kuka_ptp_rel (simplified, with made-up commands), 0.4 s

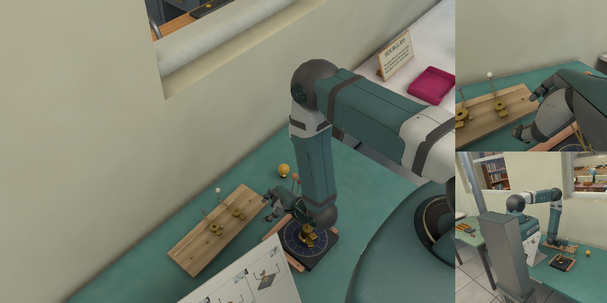R joints 11 89 112 -71 49, 481 -44 101, 44 38 -82, 67 -74 2, 34, tips 15 13 124, 15 81 125, 6 44 74. Torso joints 953. Base. Camera 94 458 1062, 49 -46 -74, -71 -71 -3

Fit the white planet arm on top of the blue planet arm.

PTP_REL {A1 -3.15, A2 3.33, A3 -14.30, A4 11.31, A5 1.27}
GRIP(34.1)
